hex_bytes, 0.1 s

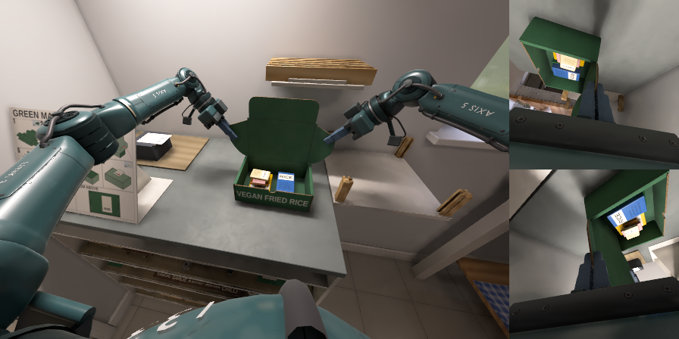R 226 264 461, -53 77 35, -56 -1 -83, 2. L -73 291 536, 62 78 -9, 14 1 99, 2. Base. Head 12 40. Camera 449, 0 64 77, 100 0 0

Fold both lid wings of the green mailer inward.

7FC83180387E7FF89DFF97FF7C88017557FE72DFFF800800800800800
